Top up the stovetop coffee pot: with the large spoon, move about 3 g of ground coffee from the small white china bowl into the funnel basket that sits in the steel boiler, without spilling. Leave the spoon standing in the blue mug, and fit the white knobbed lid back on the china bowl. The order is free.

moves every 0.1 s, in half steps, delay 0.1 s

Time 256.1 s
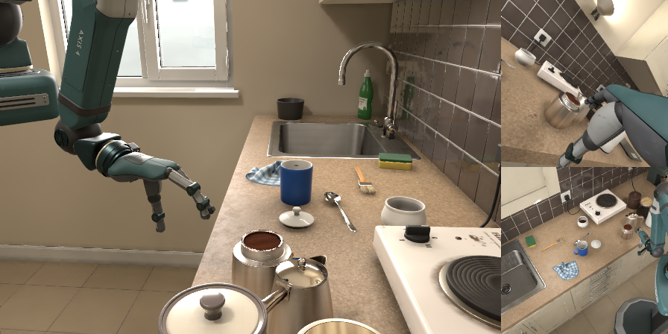C519 R471573403544588481577452458096t515488623i521606624m504606625e451457408

hold
Rm500498500
Ri498500500m500481499
Ri496500500m500456485
Ri495500500m501445462
Rm502459456
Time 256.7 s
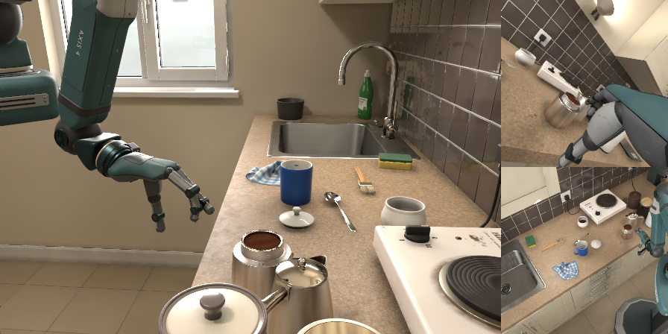C519 R471573403544588481577452458086t515488623i518605624m504572617e452457408

Ri498500500m502483469
hold
Rm500499494
Rt500501500i499499500m500500496
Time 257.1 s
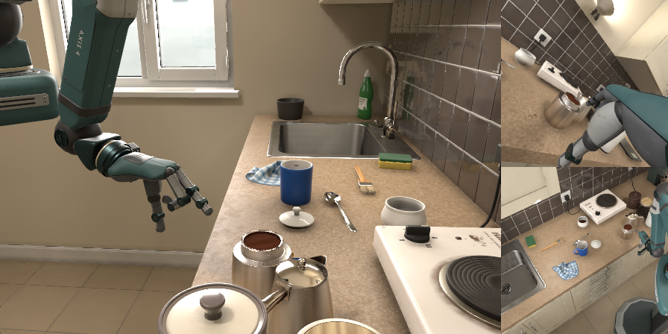C519 R471573403544588481577452458072t515488623i516605624m506544578e452457408

R514496502503498503500t500511501i499489501m500500497
R534488506506494508500t500515501
R559480513508490515500t500515501i500486501
R579474521512488522500t500513500i501487500
